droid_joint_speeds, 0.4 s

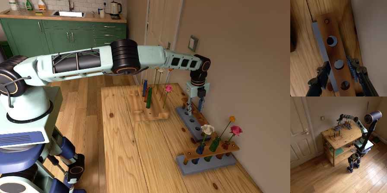R joints 14 72 48 47 129 -63 -72, 770 38 952, 22 2 -97, 97 6 22, 49. Torso joints 427. Base. Camera 319 -539 1491, 22 78 -58, 97 -21 9

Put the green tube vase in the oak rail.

[0.02, -0.05, 0.01, 0.05, 0.01, -0.01, 0.02, 0.60, 0.000, 0.000, 0.000, 0.000]
